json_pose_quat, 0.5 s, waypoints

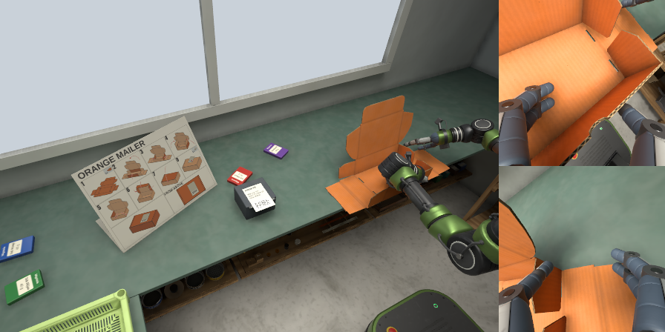R 620 -197 855, 65 28 -71, -1 -93 -37, 86, tips 0 -52 146, 12 51 147, -12 53 147. L 490 -14 832, 34 -48 -81, -64 -75 18, 82, tips 0 51 145, 12 -49 147, -12 -48 145. Base. Camera 7 896 1685, 66 -31 -68, -43 -90 0
{"right": {"position": [0.620, -0.197, 0.855], "rotation": [0.177, -0.922, 0.069, -0.339], "gripper": 0.086, "thumb": [0.000, -0.052, 0.146], "index": [0.012, 0.051, 0.147], "middle": [-0.012, 0.053, 0.147]}, "left": {"position": [0.490, -0.014, 0.832], "rotation": [0.184, 0.900, -0.305, 0.251], "gripper": 0.082, "thumb": [0.000, 0.051, 0.145], "index": [0.012, -0.049, 0.147], "middle": [-0.012, -0.048, 0.145]}, "base": [0.000, 0.000, 0.000]}

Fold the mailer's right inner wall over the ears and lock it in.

{"right": {"position": [0.589, -0.210, 0.868], "rotation": [0.179, -0.922, 0.079, -0.333], "gripper": 0.100, "thumb": [0.000, -0.062, 0.146], "index": [0.012, 0.061, 0.147], "middle": [-0.012, 0.060, 0.147]}, "left": {"position": [0.489, -0.016, 0.822], "rotation": [0.198, 0.904, -0.293, 0.241], "gripper": 0.081, "thumb": [0.000, 0.049, 0.145], "middle": [-0.012, -0.049, 0.147]}}
